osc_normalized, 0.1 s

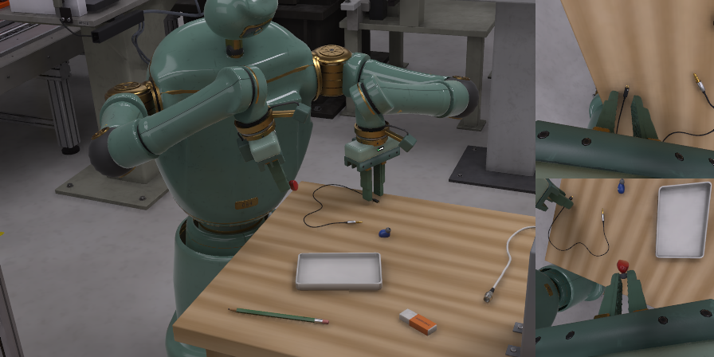R 589 -49 139, -5 32 -95, 97 -21 -12, 10. L 499 178 20, 0 1 -100, 29 -96 -1, 21. Camera 1828 -474 813, -85 27 -45, 34 94 -7

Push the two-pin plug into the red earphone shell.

[0.000, 0.000, 0.000, 0.000, 0.000, 0.000, 1.00, 0.001, 0.003, -0.014, 0.000, 0.000, 0.000, 0.62]
